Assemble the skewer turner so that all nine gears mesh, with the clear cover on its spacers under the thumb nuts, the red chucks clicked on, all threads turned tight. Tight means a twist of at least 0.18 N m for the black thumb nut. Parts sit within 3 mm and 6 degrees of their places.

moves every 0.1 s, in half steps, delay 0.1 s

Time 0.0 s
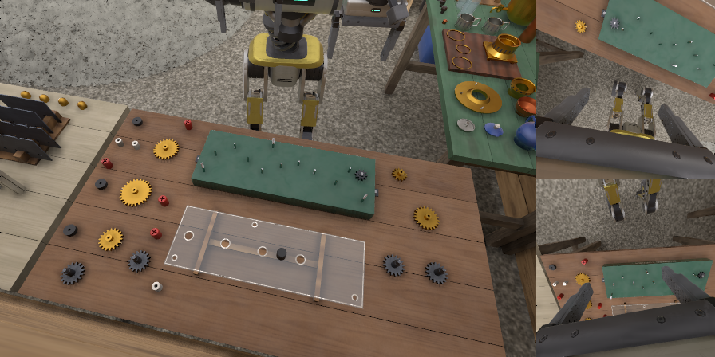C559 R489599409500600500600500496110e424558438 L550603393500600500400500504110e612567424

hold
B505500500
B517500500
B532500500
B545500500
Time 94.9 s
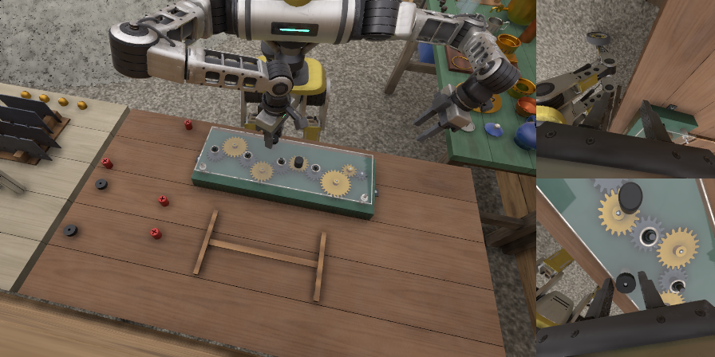C559 R505662379500600500454500411040e436588375 L607655384463593504487500401049e645622450

R500500500500384500500e497508499
R500500500502386499500
R500500500502386499500
R500500500500384500500
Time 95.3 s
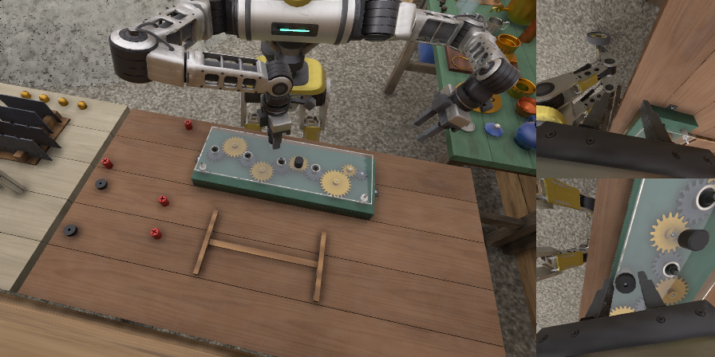C559 R505662379500600501540501408040e435591375 L607655384463593504487500401049e645622450

R500500500500384500500e502502499
R500500500500384500500
R500500500500384500500
R500502500502386499500
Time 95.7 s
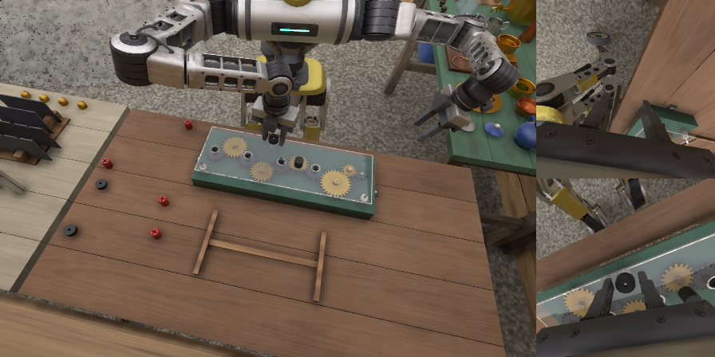C559 R505662379500600500596500473040e435593374 L607655384463593504487500401049e645622450

R500500500502386499500
R500500500502384499500e502506499
R500500500500384500500
R500500500499386498500
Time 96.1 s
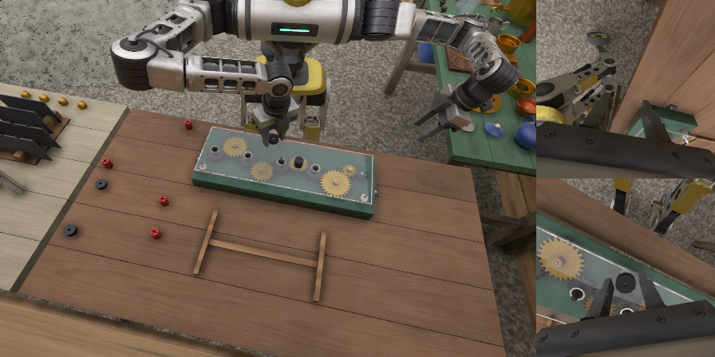C559 R505662379500600501582500557040e434595374 L607655384463593504487500401049e645622450

R500500500500384500500
R500500500500392500500e502502499
R500500500500434500500
R500500500500478500460
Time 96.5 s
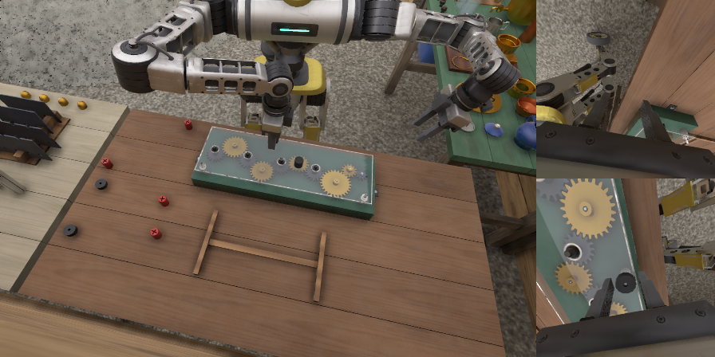C559 R505662379500600501516499599040e434597374 L607655384463593504487500401049e645622450

R500500500500500500500
R500500500500512500500
R500500500500550500500
R500500500500590500500
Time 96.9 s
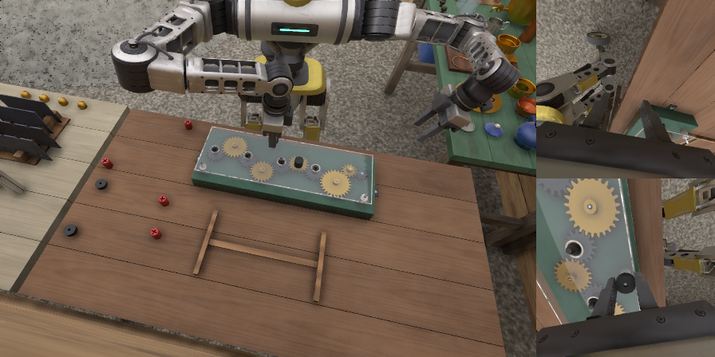C559 R505662379500600501520499598029e434597374 L607655384463593504487500401049e645622450

R500500500500610500500e501490502
R502500499500614500500
R500500500498616501500
R500500500498608501500
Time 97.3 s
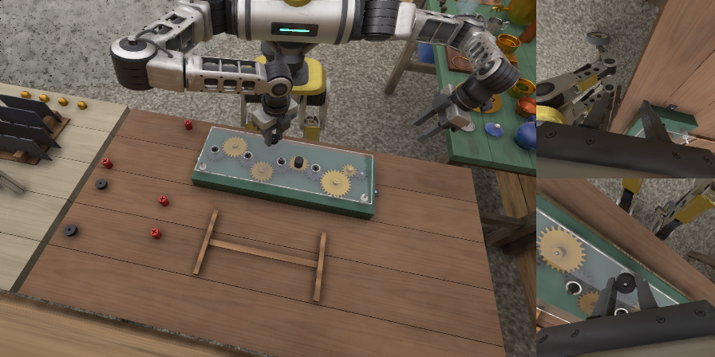C559 R505662379500600501586499551029e434595374 L607655384463593504487500401049e645622450

R500500500501566502500
R500500500501522502500
hold
hold
